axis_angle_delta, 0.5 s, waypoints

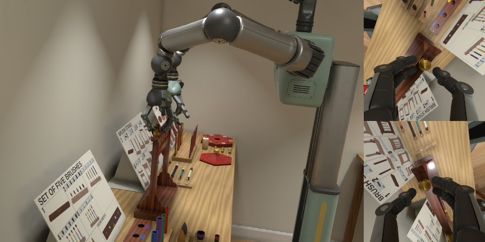R 559 24 366, -1 1 -100, -95 32 1, 32, tips 0 -25 145, 23 24 146, 0 24 146, -23 102 129. L 557 253 365, 0 0 -100, 86 51 0, 32, tips 0 26 145, 23 -24 146, 0 -24 146, -23 -99 132. Base. Camera 283 1555 743, 13 -96 -25, -98 -16 9

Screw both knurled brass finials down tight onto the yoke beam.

right position: -0.7 -0.2 0.0; rotation: 0.01 -0.01 1.00 63.1; gripper: 3.2; thumb: 0.0 -0.1 0.0; index: 0.0 0.0 0.0; middle: 0.0 0.0 0.0; ring: 0.0 0.0 0.0
left position: 0.4 0.7 0.0; rotation: 0.00 0.00 1.00 63.0; gripper: 3.2; thumb: 0.0 -0.1 0.0; index: 0.0 0.0 0.0; middle: 0.0 0.0 0.0; ring: 0.0 -0.4 -0.4
base: 0.0 0.0 0.0
